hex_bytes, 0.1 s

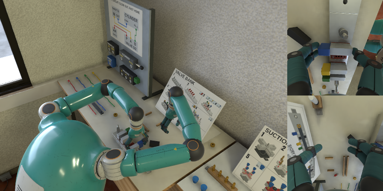R 163 921 913, 0 100 0, -81 0 -58, 64, tips 0 -41 140, 12 40 141, -12 40 141. L -30 983 838, -1 100 3, -81 1 -58, 82, tips 0 51 146, 12 -48 147, -12 -48 147. Base. Camera 1048, 1 61 79, 100 -1 0

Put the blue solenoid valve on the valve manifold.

7FD80880780080080E7EF8008008008008008008008008007ED7FF7868008008004DE80081C7FF8007E48008007E4800800800800
